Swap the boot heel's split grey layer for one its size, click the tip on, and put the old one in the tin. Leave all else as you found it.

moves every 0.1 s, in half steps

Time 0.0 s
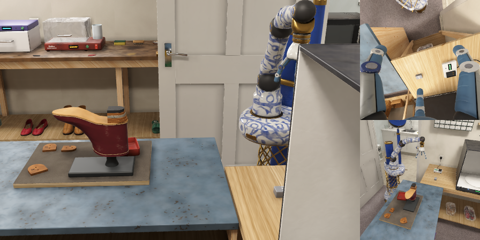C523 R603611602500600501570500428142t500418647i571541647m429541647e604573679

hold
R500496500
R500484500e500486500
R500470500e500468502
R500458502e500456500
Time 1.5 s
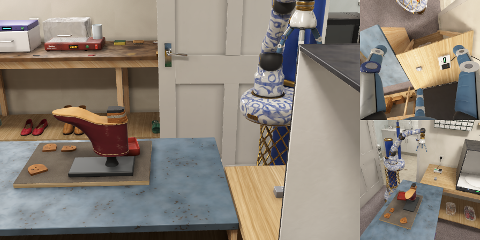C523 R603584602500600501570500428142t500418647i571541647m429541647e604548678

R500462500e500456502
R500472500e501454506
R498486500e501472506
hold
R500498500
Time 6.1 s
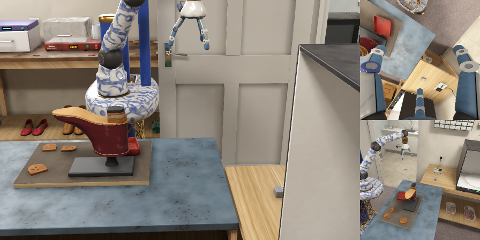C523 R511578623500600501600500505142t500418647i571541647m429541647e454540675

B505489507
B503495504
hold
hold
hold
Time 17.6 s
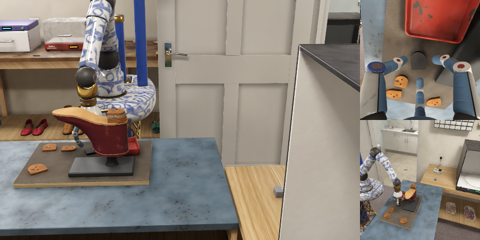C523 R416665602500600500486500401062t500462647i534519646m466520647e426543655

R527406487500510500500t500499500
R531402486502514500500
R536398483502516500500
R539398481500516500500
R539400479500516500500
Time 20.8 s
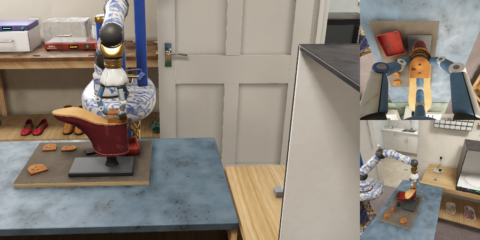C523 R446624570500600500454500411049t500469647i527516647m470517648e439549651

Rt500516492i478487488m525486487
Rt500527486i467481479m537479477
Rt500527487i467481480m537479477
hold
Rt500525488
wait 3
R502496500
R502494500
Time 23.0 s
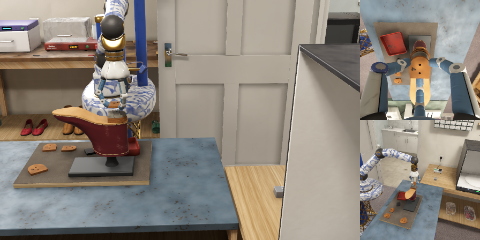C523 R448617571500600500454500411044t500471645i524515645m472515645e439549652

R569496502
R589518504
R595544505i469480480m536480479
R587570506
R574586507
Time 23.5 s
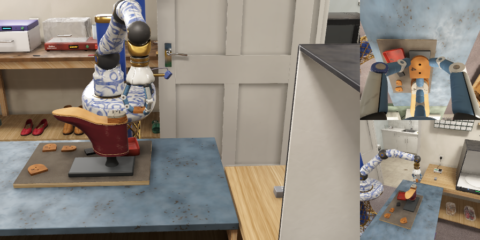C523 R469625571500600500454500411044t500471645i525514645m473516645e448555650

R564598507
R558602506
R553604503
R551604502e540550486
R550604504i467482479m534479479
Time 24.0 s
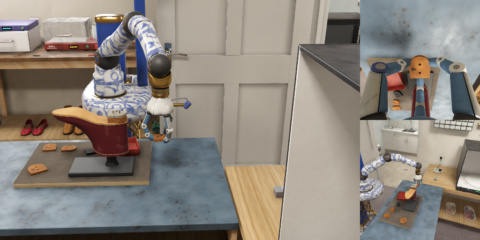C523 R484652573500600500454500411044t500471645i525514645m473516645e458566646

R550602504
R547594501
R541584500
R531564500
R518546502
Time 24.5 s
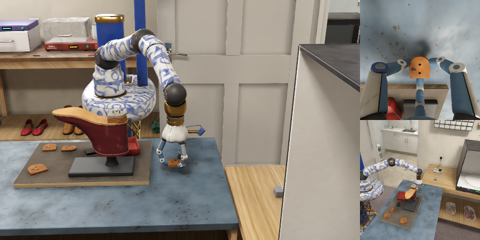C523 R495675573499600500454500411044t500471645i525514645m473516645e465581642

R508530502
R502520500
R500510500
hold
R500502500
hold
Rt500520492i475485486m527484486
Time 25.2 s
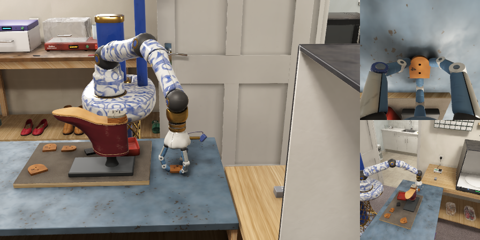C523 R496680573500600500454500411044t500471645i525514645m473516645e466584641

Rt500507498i491494497m510494497
R500500500t500499500i500500501m500500501
Rt500499500i501501500m499501500
Rt500499500m498501500
Rt500499500i501501499m498501500
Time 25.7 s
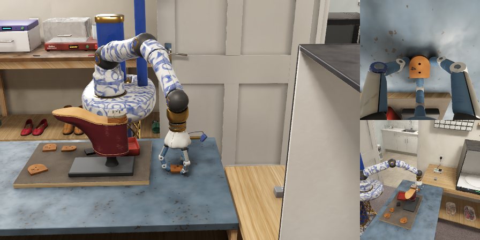C523 R497680573500600500454500411049t500468645i527515646m471516646e466584641

Rt500497499i502502499m496502500
R498500500t500497499
Ri502502500m495503500
Rt500500501
Rt500501501m497502501
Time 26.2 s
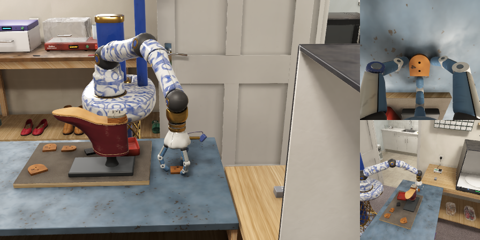C523 R496680573500600500454500411055t500464645i529517645m468518645e466584641

Rt500501500
hold
R500498500
R500492500
R498480500
R496466499t500498501i502501501m501500500
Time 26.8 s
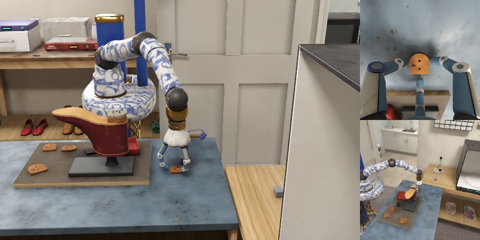C523 R496677573500600500454500411056t500465645i530517645m466519646e466583642

R486448497t500497501i503502501
R476432497t500496501i503502501
R464414495m500500501
R456400495t500498501i502501501
R452392494
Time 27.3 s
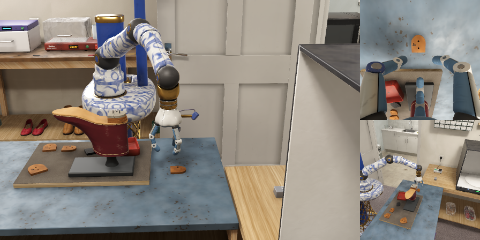C523 R489659572500600500454500411061t500461646i533519646m466520647e461571644

R452392494
R450394494
R446396495
R440396496
R433402496
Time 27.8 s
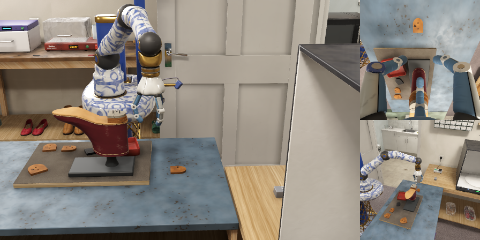C523 R474629571500600499454500411062t500461647i534520647m466520647e451558648

R421416498
R410432500
R404458501
R406482499e470480508
R425498499e479490504
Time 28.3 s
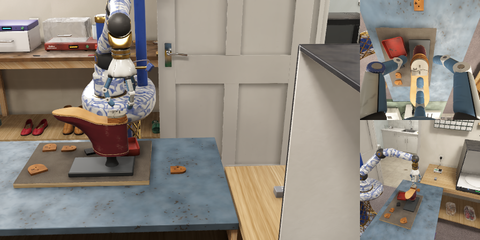C523 R453616571501600500454500411062t500461647i534520647m466520647e441550651

R449504500
R474504499
hold
R500502500
hold
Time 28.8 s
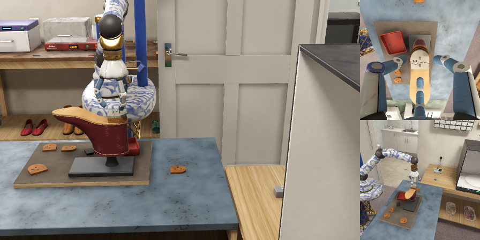C523 R446617570500600500454500411062t500461647i534520647m466520647e439549651

hold
hold
R500512500
R500524500
R500532498
R500532500
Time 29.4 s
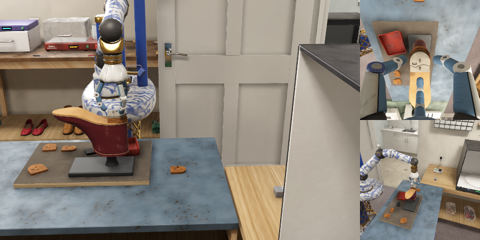C523 R446620570500600500454500411062t500461647i534520647m466520647e439550651

R500528500
R500520500
R500510500
hold
hold
R500500500t500503500i497498500m503498500
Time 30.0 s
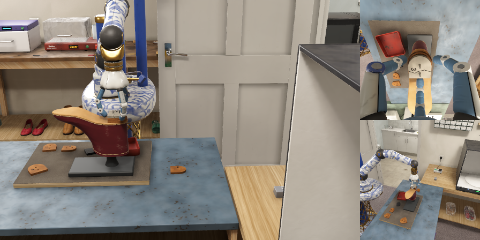C523 R446626570500600500454500411062t500461647i534520647m466520647e440550651

Rt500509500i493495500m508495500
Rt500504500i498499500m502498499
Rt500509498i488493497m512493496
Rt500520492i475486488m526485487
Rt500530486i464479478m538478477
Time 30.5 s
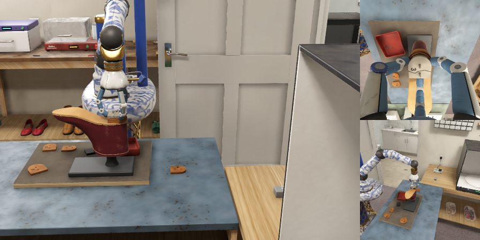C523 R446626570500600500454500411049t500468646i527516646m471517646e440550651

Rt500530486i465480478m538478476
Ri468481480
hold
Rm536477476
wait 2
R500498500
hold
R500496500
hold
R500494500
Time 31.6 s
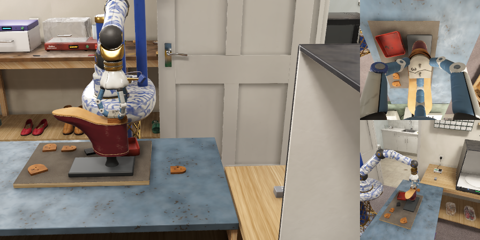C523 R446626570500600500454500411046t500469645i525515645m473517646e440550651

hold
R500492500
hold
R500490500
R502486502
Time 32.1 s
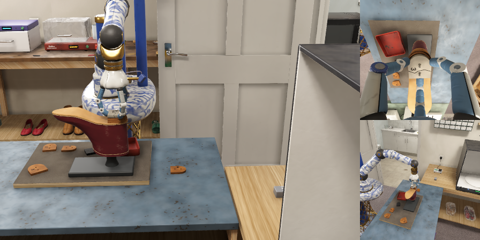C523 R446625570500600500454500411047t500468646i526516645m472516646e440550651

R500478502
R500474502
R500470500
R500464502
R500464510
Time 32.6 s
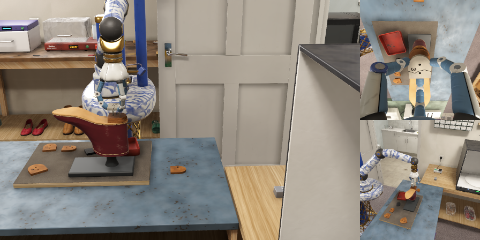C523 R446619570500600500454500411047t500468646i526516645m472516646e439549651

R499474524t500529486i467479480m536477477
R498492549
R497506573
R498530587500502500500
R500552590
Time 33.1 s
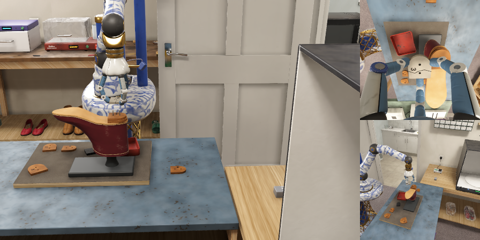C523 R446620587500600499453500412047t500468646i526516645m472516646e437540664

R498576577502502500500
R499590563502504500500
R500602549
R502604541
R501602537500502500500
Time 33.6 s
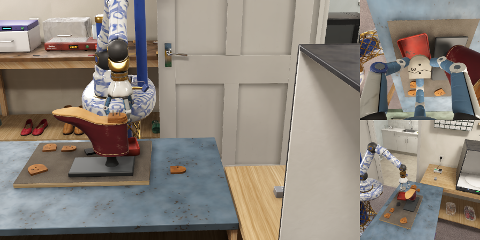C523 R446643600500600500451500413047t500468646i526516645m472516646e437537669

R499596533
R499580524500502500500i468478480
R498558518
R500538512
R500524508
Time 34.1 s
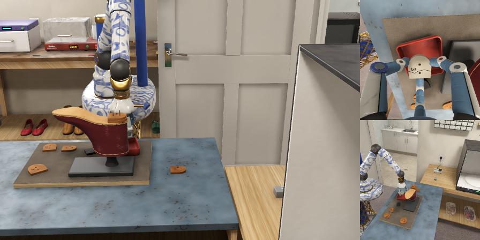C523 R445662606500600500450500413047t500468646i526515645m472516646e441541664

hold
R500502500
hold
hold
R498516498500502500500
R498534498
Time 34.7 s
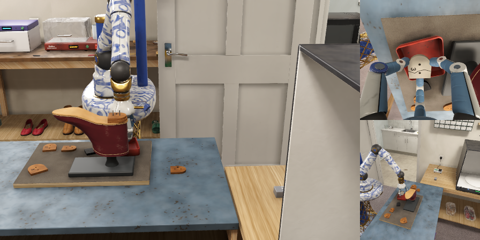C523 R445664607500600500450500414047t500468646i526515645m472516646e441542662

R500546498500502500500
R500544500
R500536500
R500524500
hold
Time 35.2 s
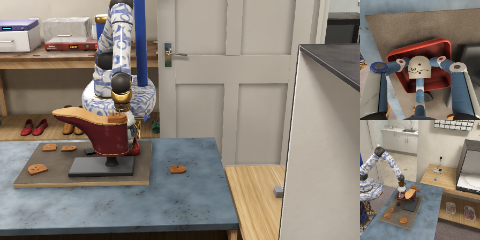C523 R445674606500600500449500414047t500468646i526515645m472516646e443547656

hold
R500504500
hold
Rt500523490i475484487m528481485
Rt500508498i491494497m510493497
Rt500499500i500500501m500500501
Rt500499500i501501500m499501500
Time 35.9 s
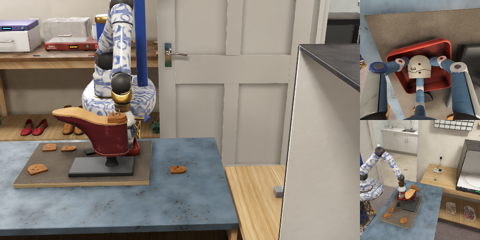C523 R445674606499600500449500414049t500466646i528515646m472516646e443547656

Rt500499500i501501500m498501500
Rt500499500m498501500
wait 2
R500502502
R500488502i501501500m498502501
R500470500
R498452500m499501500e498478528
R496448501i502501500m499500500
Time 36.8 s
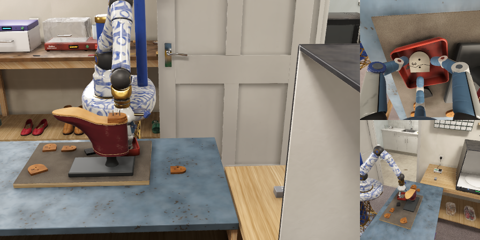C523 R445669606500600500449500414054t500464646i529517646m470518646e443544660

R489464502m499500500
R482482500t500499501i502501501
R484494499
hold
hold
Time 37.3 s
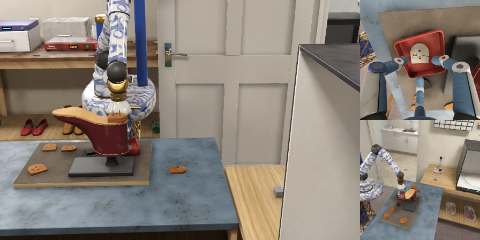C523 R443664606500600500449500414057t500463647i532518647m469518646e441541662

hold
Rt500498501i502501501m497502501
Rt500487503i511507503m488507503
Rt500471503i525515503m474515503
Rt500465500i533519500m467519500
Rt500471497i529516497m472516497
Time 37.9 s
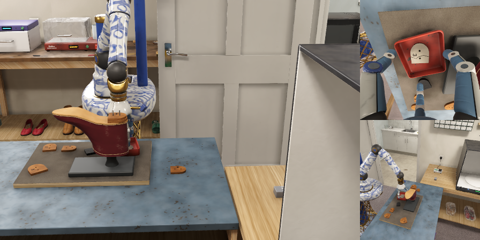C523 R443664606500600500449500414122t500431650i559534650m441534650e441542662

Rt500481496
hold
Rt500496499
hold
hold
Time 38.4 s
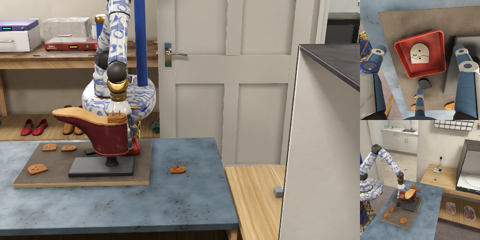C523 R443664606500600500449500414142t500418646i571540647m430541647e441542662

R482500500500494500500t500511500i495498500m505497500
R463500503500486500500t500513500i490495500m510494500
R444500503500474500500t500512500m510494500
R432500502500462500500t500508499i492495499m509495499
R426502501500452500500t500506500i491495499m509495500
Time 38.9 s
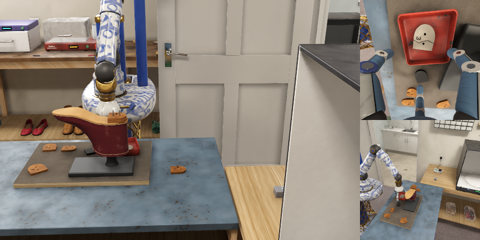C523 R430664607500600500469500405118t500434646i559534647m443533647e434540661

R424504503500446500500t500505500i491495500m510494500
R424504503500442500500t500505500i490494500m510494500
R426504503500438502500t500506500i490494500m510494500
R426504503500434502500t500507500i490494500m510494500
R426506503500432502500t500508500i490494500m510494498
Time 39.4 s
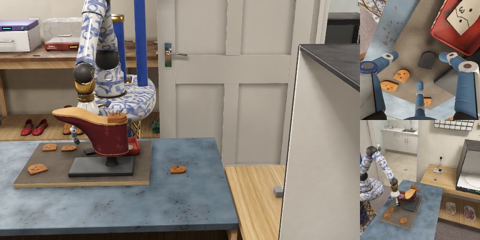C523 R411665608500600500524500403089t500443647i544526647m457525647e421540659

R424506503500430500500t500508500i490494496m510494494
R426508503502430500500t500508500i490494492m510495491
R426508503500432502500t500508500i495497496m505497494
R426508503500436502500t500510496i496498495m503499497
R425508505500440502500t500512491
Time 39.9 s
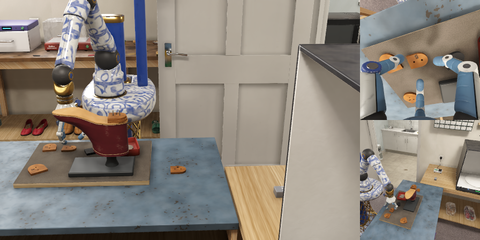C523 R391667609500600500575500434063t500457644i533519640m468519639e407541658

R425508505500444500500t500508499i490494494m508495496
R426506503500450500500t500501500i499500499m500500499
R430506504500458502500t500502497i500500499m499500500
R442508504500470502500t500510494i492495497m508495497
R461506502500482500500t500501497i502501501m498501501
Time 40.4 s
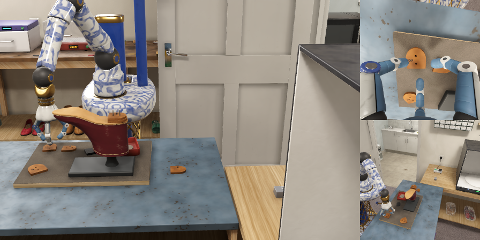C523 R374669610500600500594500466046t500468638i526515636m474515636e395544658

R479504502t500498499
R494500501
R500498500500500502500
hold
R500500500
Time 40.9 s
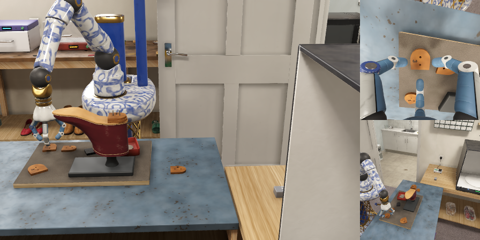C523 R372669610500600500595500468056t500463638i531518638m469518638e393544658

hold
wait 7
R500516502500502500500
R501534504500504500500
R502538502
R500530500
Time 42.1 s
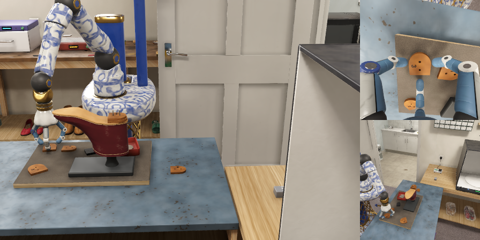C523 R372674611500600500594500466057t500463638i531518638m469518638e392547655

R500514500
hold
R500500500
R500500500
Rt500502498i498499497m502499497
R500500500t500507495i496498495m504498495
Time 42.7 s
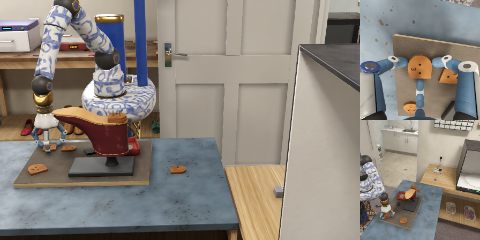C523 R372677610500600500594500466056t500463638i531518638m469518638e391548654

Rt500506495m504498495
Rt500503497i497498497m504498497
R500500500t500496503i501500500m501500500
Rt500498504i498499500m502499500
Rt500501502i496498499m504498499
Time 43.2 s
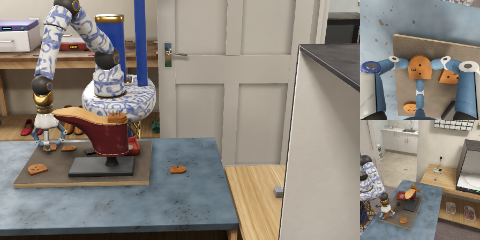C523 R372677610500600500594500466049t500466636i528516634m473516633e391548654

R500502500
R500504500t500504496i494497497m505497497
hold
R500504500
Rt500503499
hold
Rt500502500
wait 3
R500496500
R500486500
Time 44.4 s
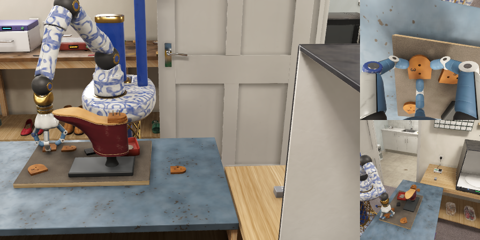C523 R373677610500600500594500466047t500467634i527515633m474515632e391548654

R507474497500504500500m506498497
R518464491500508500500t500504499i494497497m506498498
R538450485500518500500t500505498i493496496m507498497
R553434478500528500500
R564420474500540498500t500506498i492495496m508497497
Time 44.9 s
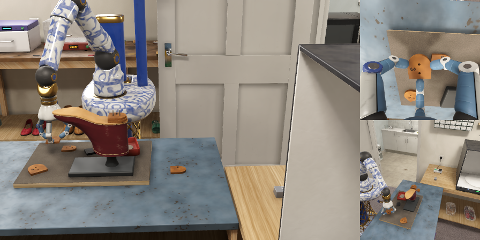C523 R378668608499600500591500457046t500467635i526516633m474515632e399542659

R569414473500552498500
R569412473500558498500
R571410474500564500500
R571410472500568500500
R570412469500570498500
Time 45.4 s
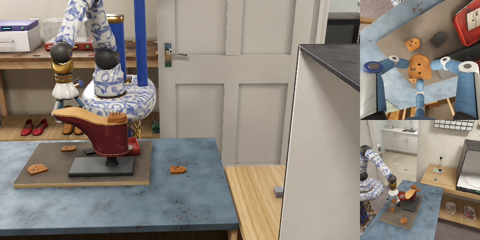C523 R398643600499600500554500416046t500467635i527516633m474515632e412535667

R570414465500570498500
R573416462500570498500
R574424456500570498500
R576432446500568498500
R578446437500562500500
